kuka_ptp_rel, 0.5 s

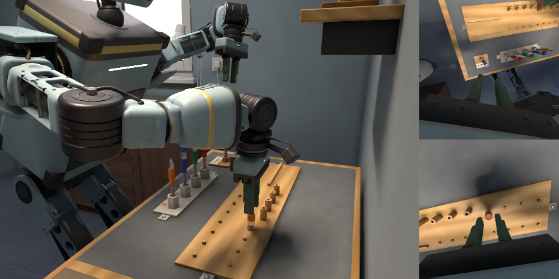R joints 107 27 -87 85 -99 87 -122, 558 -130 62, -1 0 -100, 0 -100 0, 26. L joints 150 73 -97 129 119 -89 35, 360 272 283, 0 -25 -97, -39 -89 23, 26. Torso joints 387. Base. Camera 742 -757 414, -39 87 -30, 92 40 -2

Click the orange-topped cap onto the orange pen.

R: PTP_REL {A1 -0.87, A2 -0.36, A3 -0.48, A4 -0.78, A5 -0.68, A6 -1.00, A7 -0.29}
L: PTP_REL {A1 -0.03, A2 -0.05, A3 -0.01, A4 -0.06, A5 -0.01, A6 0.01, A7 -0.02}
